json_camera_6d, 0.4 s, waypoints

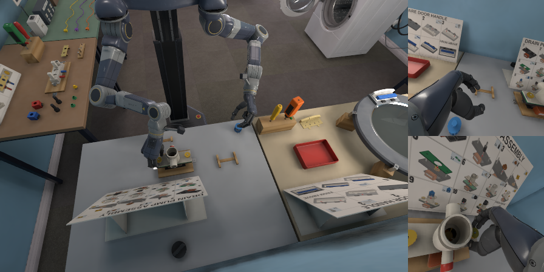R -205 105 832, -3 50 86, -35 81 -48, 35, tips 15 22 124, 23 71 125, 6 72 125, -10 40 61, -22 39 55. L 156 -70 870, -62 69 37, -56 -72 40, 36, tips 16 -21 124, 24 -72 125, 7 -72 126, -10 -40 66, -22 -39 59. Base. Camera 863, 3 -50 -86
{"right": {"position": [-0.205, 0.105, 0.832], "rotation": [0.938, 0.315, -0.145, -0.345, 0.805, -0.482], "gripper": 0.035, "thumb": [0.015, 0.022, 0.124], "index": [0.023, 0.071, 0.125], "middle": [0.006, 0.072, 0.125], "ring": [-0.010, 0.040, 0.061], "little": [-0.022, 0.039, 0.055]}, "left": {"position": [0.156, -0.070, 0.870], "rotation": [-0.544, -0.043, -0.838, -0.562, -0.723, 0.402], "gripper": 0.036, "thumb": [0.016, -0.021, 0.124], "index": [0.024, -0.072, 0.125], "middle": [0.007, -0.072, 0.126], "ring": [-0.010, -0.040, 0.066], "little": [-0.022, -0.039, 0.059]}, "base": [0.000, 0.000, 0.000]}

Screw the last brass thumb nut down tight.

{"right": {"position": [-0.205, 0.105, 0.832], "rotation": [0.995, -0.065, 0.080, 0.096, 0.864, -0.494], "gripper": 0.035, "thumb": [0.015, 0.021, 0.124], "index": [0.023, 0.071, 0.125], "middle": [0.006, 0.073, 0.126], "ring": [-0.010, 0.040, 0.064], "little": [-0.022, 0.039, 0.057]}, "left": {"position": [0.155, -0.070, 0.870], "rotation": [-0.544, -0.043, -0.838, -0.562, -0.723, 0.402], "gripper": 0.036, "thumb": [0.016, -0.022, 0.124], "index": [0.024, -0.073, 0.125], "middle": [0.006, -0.073, 0.125], "ring": [-0.010, -0.040, 0.066], "little": [-0.021, -0.039, 0.059]}, "base": [0.000, 0.000, 0.000]}
